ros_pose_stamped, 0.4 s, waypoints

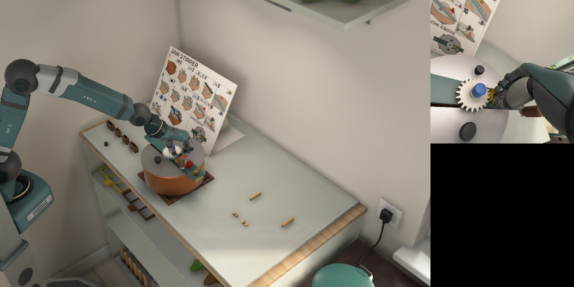R 427 -436 159, 1 -1 -100, 62 -78 2, 9, tips 15 33 124, 24 57 125, 6 57 126. Base. Camera -647 -1158 1270, 68 37 -64, 45 -89 -4
pose: {position: {x: 0.4272, y: -0.4357, z: 0.1586}, orientation: {x: 0.944, y: 0.330, z: 0.003, w: 0.009}}
gripper: {position: 0.0091}
thumb: {thumb_x: 0.0151, thumb_y: 0.0331, thumb_z: 0.1245}
index: {index_x: 0.0238, index_y: 0.0574, index_z: 0.1254}
middle: {middle_x: 0.0061, middle_y: 0.0571, middle_z: 0.1256}
base: {forward: 0.0000, left: 0.0000, turn_left: 0.000}

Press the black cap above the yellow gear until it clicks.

pose: {position: {x: 0.4272, y: -0.4357, z: 0.1602}, orientation: {x: 0.944, y: 0.330, z: 0.003, w: 0.009}}
gripper: {position: 0.0161}
thumb: {thumb_x: 0.0150, thumb_y: 0.0285, thumb_z: 0.1247}
index: {index_x: 0.0237, index_y: 0.0625, index_z: 0.1255}
middle: {middle_x: 0.0062, middle_y: 0.0615, middle_z: 0.1261}
